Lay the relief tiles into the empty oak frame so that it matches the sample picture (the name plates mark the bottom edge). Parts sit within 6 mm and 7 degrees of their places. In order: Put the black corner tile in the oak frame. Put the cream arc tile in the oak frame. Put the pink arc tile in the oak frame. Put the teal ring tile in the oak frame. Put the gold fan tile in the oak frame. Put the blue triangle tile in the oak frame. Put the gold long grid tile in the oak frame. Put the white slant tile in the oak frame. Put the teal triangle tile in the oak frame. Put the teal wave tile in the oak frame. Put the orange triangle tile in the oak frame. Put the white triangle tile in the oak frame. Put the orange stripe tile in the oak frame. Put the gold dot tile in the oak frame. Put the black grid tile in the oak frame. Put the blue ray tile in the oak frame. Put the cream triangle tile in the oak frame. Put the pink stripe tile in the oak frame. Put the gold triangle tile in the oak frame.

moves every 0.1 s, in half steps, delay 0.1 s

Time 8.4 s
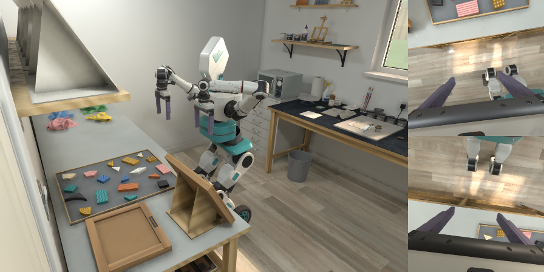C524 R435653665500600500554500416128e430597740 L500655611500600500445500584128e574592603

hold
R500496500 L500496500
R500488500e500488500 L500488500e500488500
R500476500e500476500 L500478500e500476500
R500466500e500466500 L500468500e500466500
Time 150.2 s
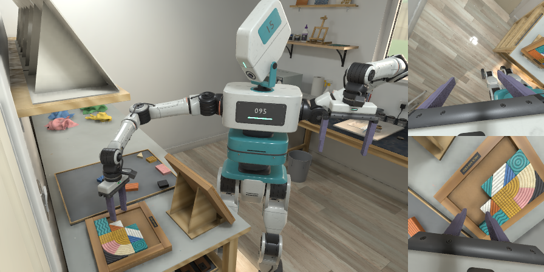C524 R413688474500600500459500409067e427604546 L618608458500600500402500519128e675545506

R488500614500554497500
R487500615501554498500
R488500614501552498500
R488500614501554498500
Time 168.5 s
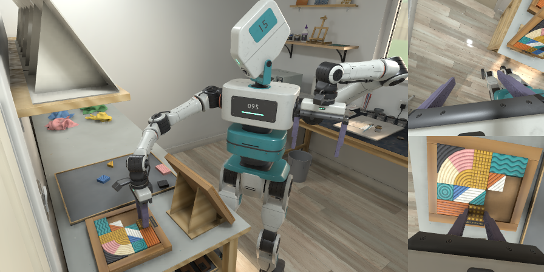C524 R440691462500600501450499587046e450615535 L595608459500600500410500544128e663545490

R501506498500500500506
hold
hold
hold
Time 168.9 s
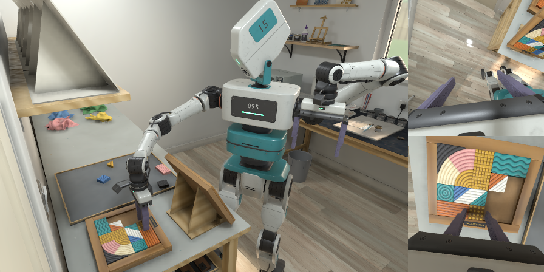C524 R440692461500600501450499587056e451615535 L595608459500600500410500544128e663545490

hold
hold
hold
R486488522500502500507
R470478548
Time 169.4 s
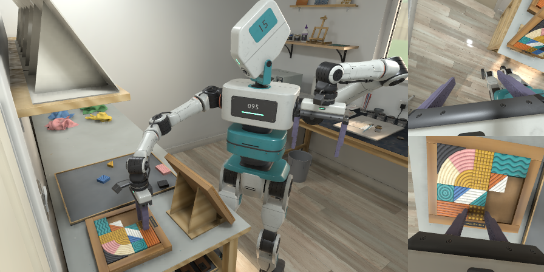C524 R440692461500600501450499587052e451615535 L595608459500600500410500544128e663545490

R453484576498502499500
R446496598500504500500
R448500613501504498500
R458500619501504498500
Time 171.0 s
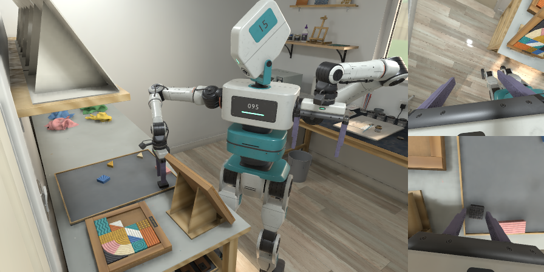C524 R449690540500600500459500591059e437599610 L595608459500600500410500544128e663545490

R502508501
R500504500
hold
hold
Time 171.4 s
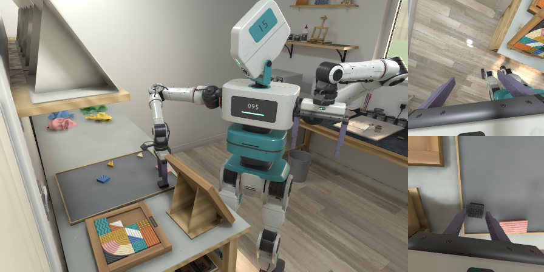C524 R449692540500600500459500591059e437599610 L595608459500600500410500544128e663545490

R500514500
R498526499500502500500
R498524499
R500514500
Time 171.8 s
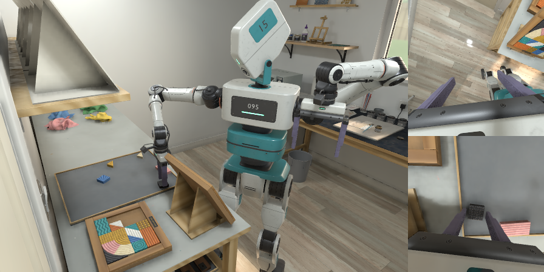C524 R449695540500600500460500592059e437600609 L595608459500600500410500544128e663545490

R500506500
hold
hold
R500500500500500500477
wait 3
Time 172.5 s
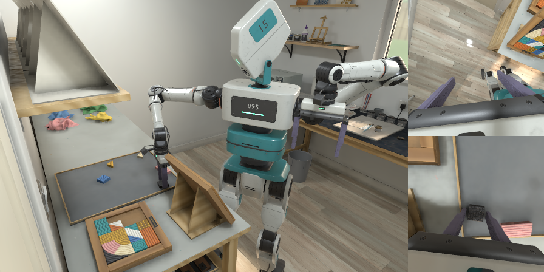C524 R449696540500600500460500592059e437600608 L595608459500600500410500544128e663545490

hold
hold
hold
hold
R500476500
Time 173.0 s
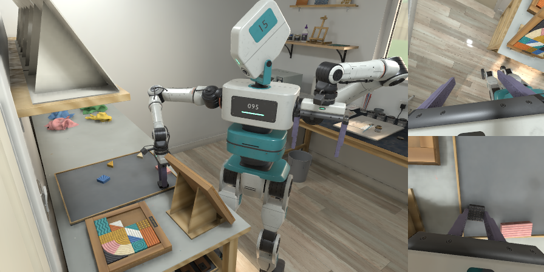C524 R449696540500600500460500592046e437600608 L595608459500600500410500544128e663545490

R497454497
R484450486500498500500
R465458469
R445476447500498500500
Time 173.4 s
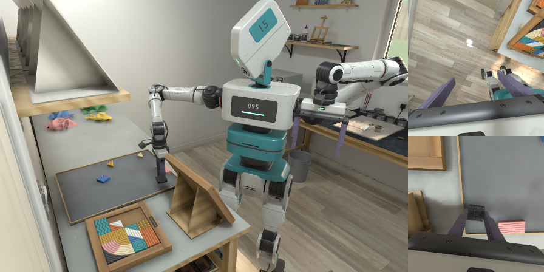C524 R446687538500600500459500591046e437599610 L595608459500600500410500544128e663545490

R429494429500496500500
R423500422500496500500e483528429
R422500420499496502500
R423500418498496504500
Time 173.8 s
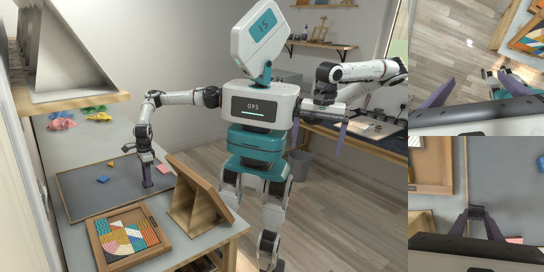C524 R428686520501600501457500590046e433605593 L595608459500600500410500544128e663545490

R433502418499496502500
R478500416499496502500
R524500412498496504500
R523500403500494504500
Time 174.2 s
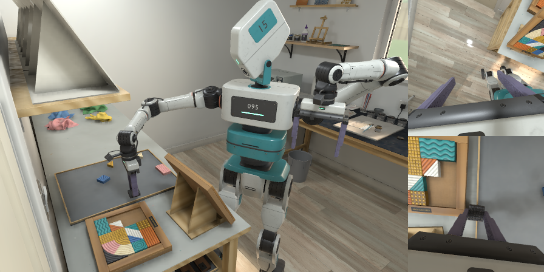C524 R423686501501600500454500589046e433610575 L595608459500600500410500544128e663545490

R500500395
R494502395500496500500
R496502400497496501500
R500502415
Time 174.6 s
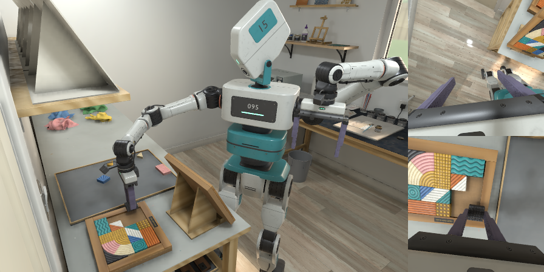C524 R423686478501600501451500587046e440612551 L595608459500600500410500544128e663545490

R501502433498498504500
R500506454
R500508471497498501500
R499506487
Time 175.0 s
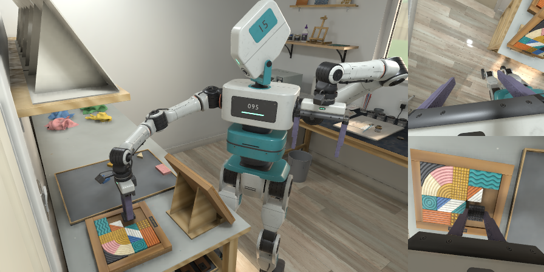C524 R424687468500600500450500586046e447612538 L595608459500600500410500544128e663545490

R501504494
R499504497
hold
hold
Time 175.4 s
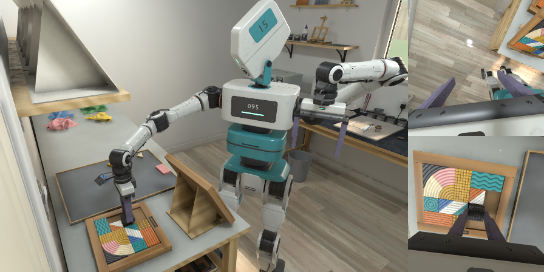C524 R424688467500600500449500586046e448612538 L595608459500600500410500544128e663545490

hold
R501508503
R502514501
R502514496
R502510495
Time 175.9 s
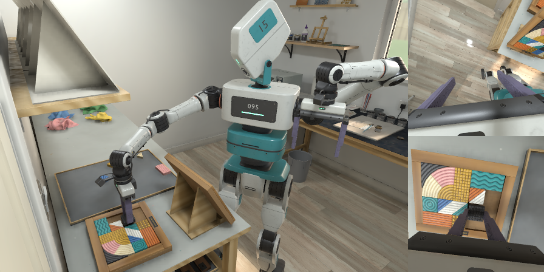C524 R424690467500600500449500586046e448613537 L595608459500600500410500544128e663545490

R500508496
R497508497502500501510
R496506498502500501506
R498502499500500500500
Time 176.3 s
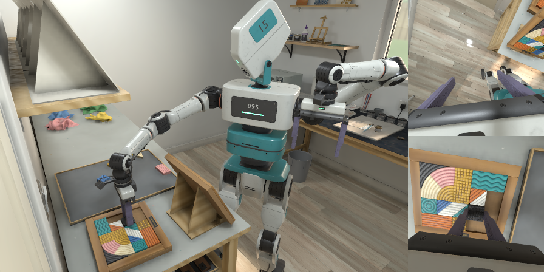C524 R424691466500600501450500586046e450614535 L595608459500600500410500544128e663545490

hold
hold
hold
R487488520500508500507
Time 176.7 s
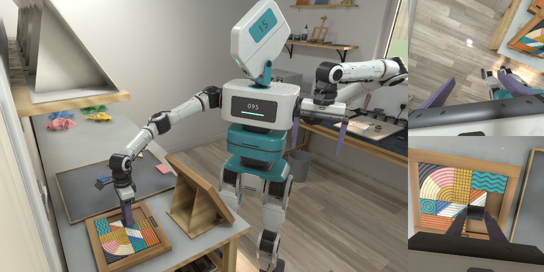C524 R423692466500600501449500586052e450614535 L595608459500600500410500544128e663545490

R472478544500516500500
R454484574500524500500
R444496593500532500500
R437500599500534500500
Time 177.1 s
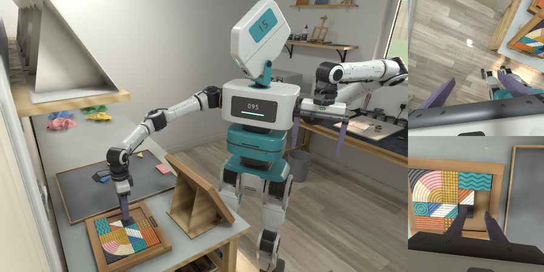C524 R418689475500600501460499591059e443613545 L595608459500600500410500544128e663545490

R436500601501534498500
R437500603501536498500
R437500603500536500500
R436498601500534500500
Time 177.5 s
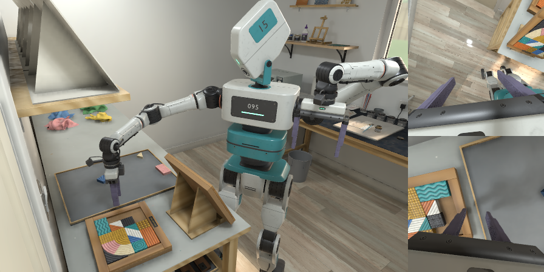C524 R402689501500600500489500599059e434612570 L595608459500600500410500544128e663545490

R436500601501534498500
R435500603501536498500
R437500603500536500500
R437500603500534500500
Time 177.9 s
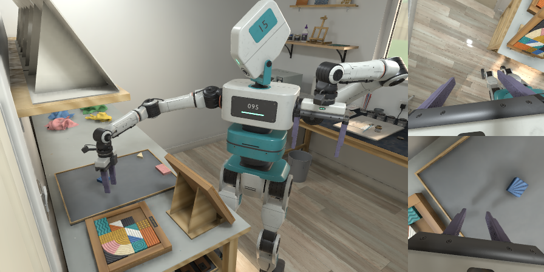C524 R389688521500600500513500599059e433610580 L595608459500600500410500544128e663545490

R437500599502534501500
R445500585502530501500
R456502570500524500500
R469508550500516500500
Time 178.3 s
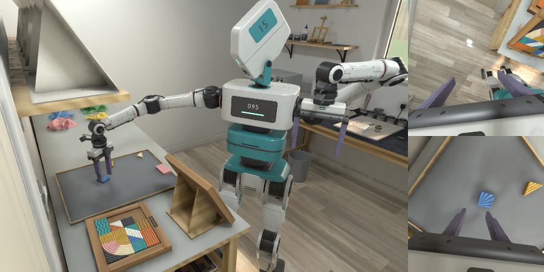C524 R374688544500600500540500592059e433608589 L595608459500600500410500544128e663545490

R480512531502510501500
R489512515502506501500
R495510507
R499508502
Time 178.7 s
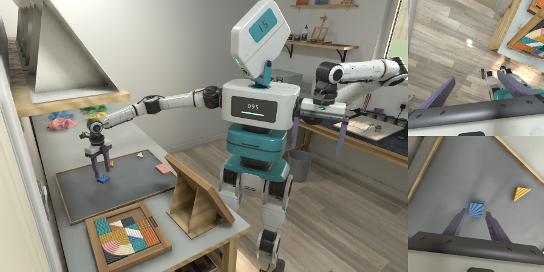C524 R371691550501600500547499589059e433609588 L595608459500600500410500544128e663545490

hold
hold
hold
hold
R498514499499500502500
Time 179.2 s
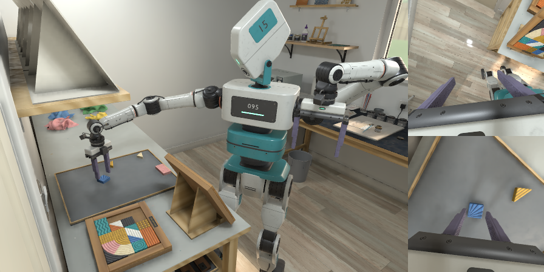C524 R371692550500600501547499589059e433609588 L595608459500600500410500544128e663545490

R498526499
R499524497
R498514499
R500506500
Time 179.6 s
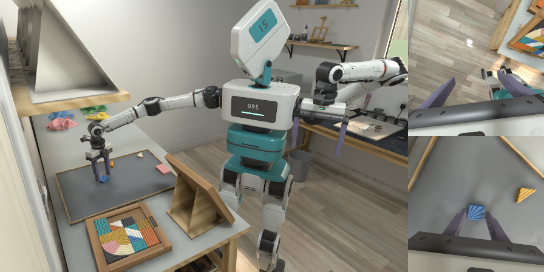C524 R370696550500600500547500589059e434611587 L595608459500600500410500544128e663545490

hold
hold
R500500500500502500477
hold
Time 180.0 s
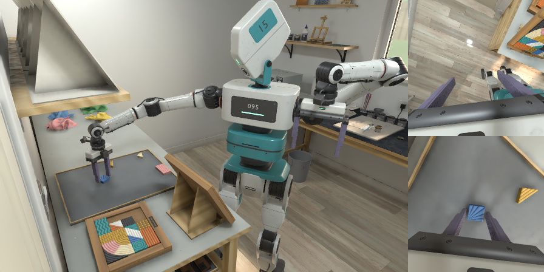C524 R370696550500600500547500589059e434611587 L595608459500600500410500544128e663545490

hold
hold
hold
hold
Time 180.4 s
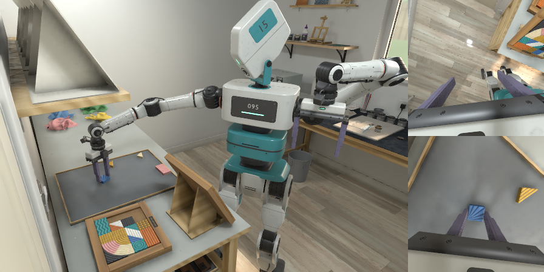C524 R370696550500600500547500588046e434611587 L595608459500600500410500544128e663545490

hold
hold
R500476500
R502454496500498500500
R517450481500492500500
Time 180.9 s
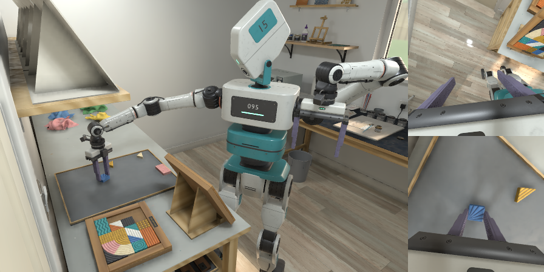C524 R370693550499600500547500588046e433610588 L595608459500600500410500544128e663545490

R535458461500484500500
R555474435500474500500e498486505
R573492414499468497500e498492490
R580500404501464498500
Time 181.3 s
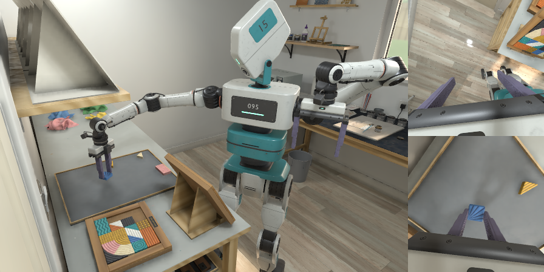C524 R380685539499600500533500594046e433606591 L595608459500600500410500544128e663545490

R580502402501464498500
R582502403501464498500
R581500405498462499500
R580500404498462499500
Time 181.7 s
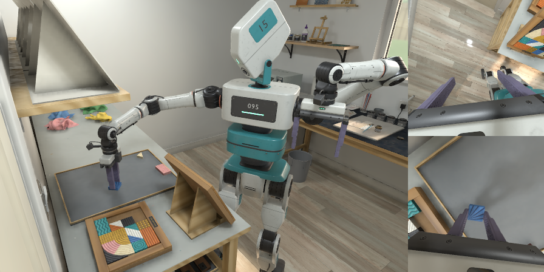C524 R398686517500600501505499600046e433608584 L595608459500600500410500544128e663545490

R580500402498464499500
R580500402500464500500
R580500404500464500500
R578500408498466499500
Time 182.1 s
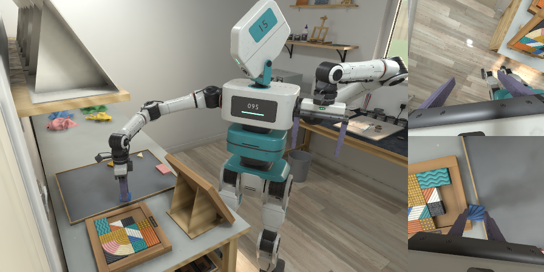C524 R418686493500600500473500596046e435612565 L595608459500600500410500544128e663545490

R573500414498468499500
R560502428500472500500
R547504444500478500500
R530504461498486499500
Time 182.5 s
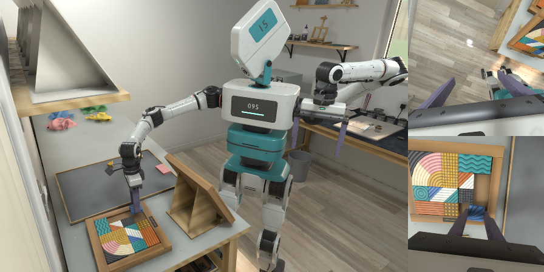C524 R431686478500600501455500589046e439613553 L595608459500600500410500544128e663545490

R519506476498492499500
R510506487500496500500
R504506495499498502500
R501504498
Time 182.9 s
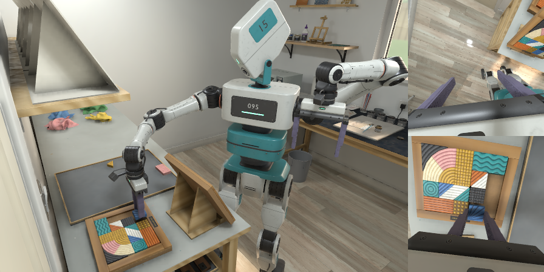C524 R434687473500600500450500586046e442614547 L595608459500600500410500544128e663545490

hold
hold
hold
R500506500501500498500
R500514500
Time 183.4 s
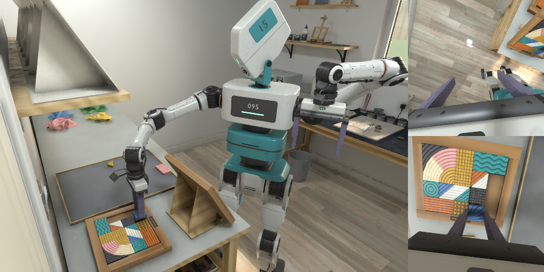C524 R434688473500600500450500586046e442614548 L595608459500600500410500544128e663545490

R500514496
R497510492
R498508495
R501508498500500500510
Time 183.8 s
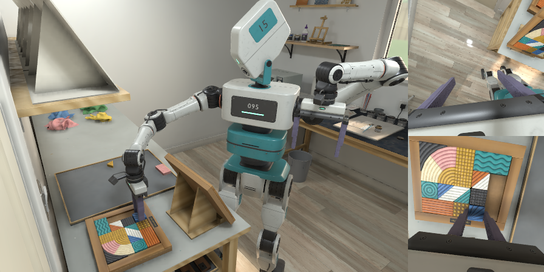C524 R434691472500600500450500586046e443615546 L595608459500600500410500544128e663545490

R501506498500500500506
R500502500
hold
hold
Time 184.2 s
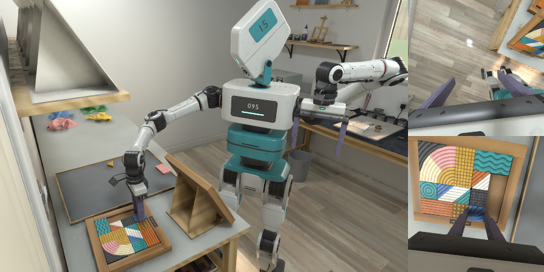C524 R434692472500600500450500586054e444616546 L595608459500600500410500544128e663545490

hold
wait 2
R496484524500508500492
R489472554500518500500
R479474587500530500500
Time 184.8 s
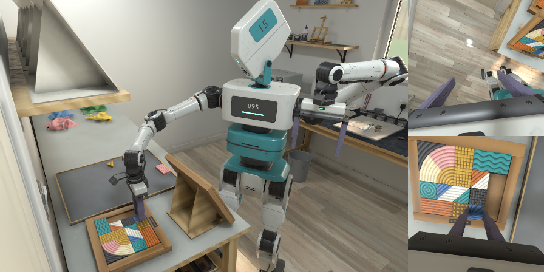C524 R434690474500600500452500588044e442615548 L595608459500600500410500544128e663545490

R476480610502538501500
R474484619503542499500
R472486623501544498500
R472488623501544498500
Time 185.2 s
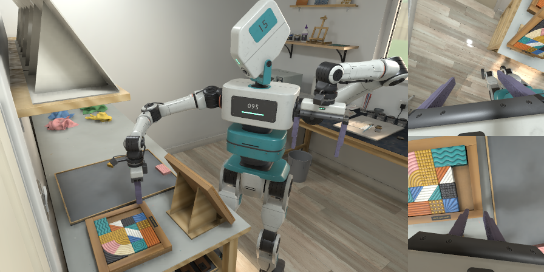C524 R429685496499600500477500597044e434612571 L595608459500600500410500544128e663545490

R472490623501544498500
R474492624501544498500
R474494624503544499500
R472494623503544499500
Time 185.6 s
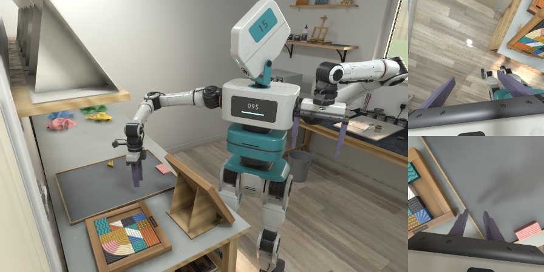C524 R423683524500600500511500599044e434604597 L595608459500600500410500544128e663545490

R472498623501542498500
R474502624501542498500
R475504622500542500500e545448577
R473504621500544500500e548456569
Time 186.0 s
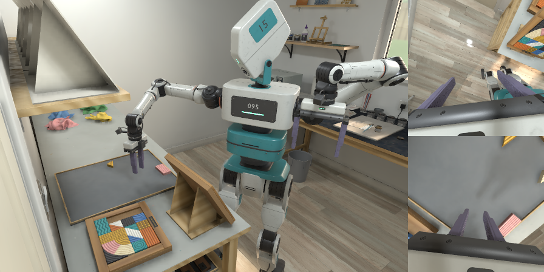C524 R417682551500600500543500590044e441591618 L595608459500600500410500544128e663545490

R473506621501544498500
R472510623503542499500
R474512624502542501500
R475514622500542500500e537478534
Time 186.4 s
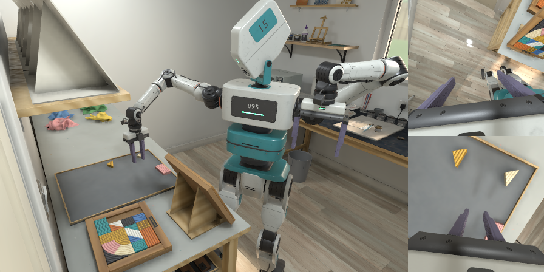C524 R411684578500600500571500571044e451582631 L595608459500600500410500544128e663545490

R474514619500542500500e530488526
R476514603502536501500e521494518
R481514583502530501500
R486514557502522501500
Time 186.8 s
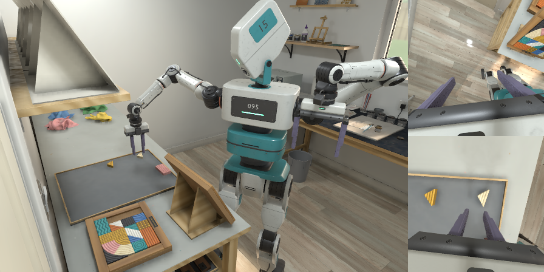C524 R405687604500600500589500546044e458578637 L595608459500600500410500544128e663545490

R492516538502512501500
R496516520500506500500
R499512508
hold
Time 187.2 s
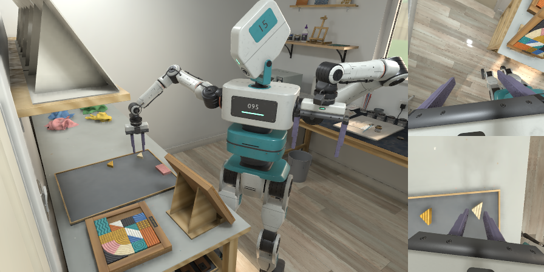C524 R403690614500600500594500535044e459579638 L595608459500600500410500544128e663545490

R500502500
R500502500
hold
hold
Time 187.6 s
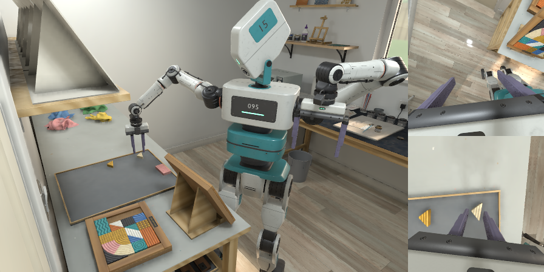C524 R403691614500600500594500535044e459579638 L595608459500600500410500544128e663545490

hold
R500514500
R500528500
R500524500
